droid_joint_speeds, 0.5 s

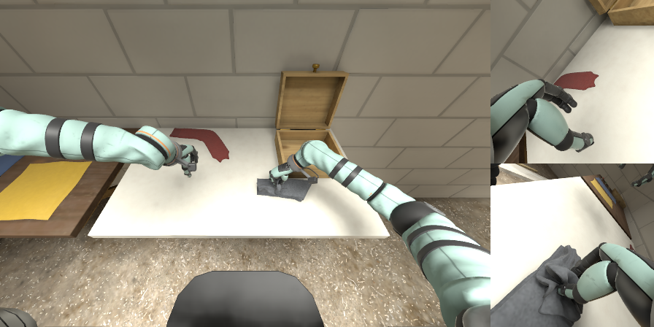R joints 45 41 -44 85 106 -78 -29, 480 -124 871, 1 0 -100, 6 100 0, 0, tips 14 28 105, 18 40 105, 3 38 105. L joints 96 70 -100 129 69 -70 109, 451 174 1014, 0 0 -100, -100 9 0, 45, tips 13 -11 104, 17 -68 105, 3 -69 105. Torso joints 299. Base. Head 0 45. Camera 111 0 1425, 65 0 -76, 0 -100 0

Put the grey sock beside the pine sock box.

[0.00, 0.01, 0.00, 0.01, 0.01, -0.01, 0.00, 1.00, -0.002, -0.022, 0.015, 0.003, 0.022, 0.013, -0.001, 0.018, 0.008, 0.00, 0.00, 0.00, 0.00, 0.00, 0.00, 0.00, 0.44, 0.000, 0.000, 0.000, 0.000, 0.000, 0.000, 0.000, 0.000, 0.000, 0.000, 0.000, 0.000, 0.000, 0.00, 0.00]
